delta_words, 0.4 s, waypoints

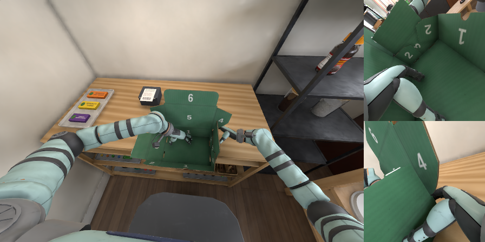R 134 511 294, -89 31 -34, -33 8 94, 81, tips 14 -10 103, 18 90 104, 4 90 105. L -14 560 289, 3 100 1, -100 3 -8, 81, tips 13 9 103, 18 -88 105, 3 -90 105. Base. Head 6 46. Camera 1373, -1 79 61, 100 1 0

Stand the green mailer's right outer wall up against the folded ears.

R left 1 up 13 away 5 tipnear 15 ccw 2 tipright 5t502499500i500497501m500500500 L left 1 down 9 near 1 tipaway 0 close 10t500497501i500498499m500504501 B500500500 E500500
